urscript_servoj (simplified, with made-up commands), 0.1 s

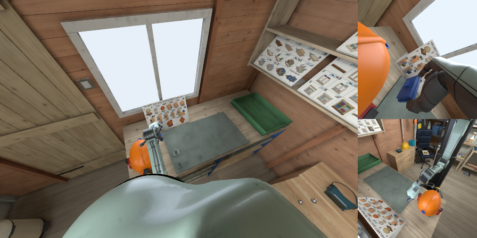R joints 17 5 104 -14 -69 -14, 578 -207 221, -7 -37 -93, 98 -18 0, 50, tips 19 10 149, 20 104 150, 8 54 76, -14 52 68. Torso joints 834. Base. Head -36 52. Camera 91 -44 1027, 50 -36 -78, -59 -81 0
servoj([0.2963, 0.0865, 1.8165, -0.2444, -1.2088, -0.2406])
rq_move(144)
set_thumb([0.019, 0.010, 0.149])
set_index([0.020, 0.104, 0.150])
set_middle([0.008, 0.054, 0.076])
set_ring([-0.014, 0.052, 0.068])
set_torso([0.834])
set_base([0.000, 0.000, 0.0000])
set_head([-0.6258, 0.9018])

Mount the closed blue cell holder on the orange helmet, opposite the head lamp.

servoj([0.3376, 0.1095, 1.8053, -0.0371, -1.2035, -0.4644])
rq_move(178)
set_thumb([0.019, 0.027, 0.148])
set_index([0.021, 0.087, 0.149])
set_ring([-0.014, 0.051, 0.068])
set_base([0.000, 0.000, 0.0003])
set_head([-0.6234, 0.9018])
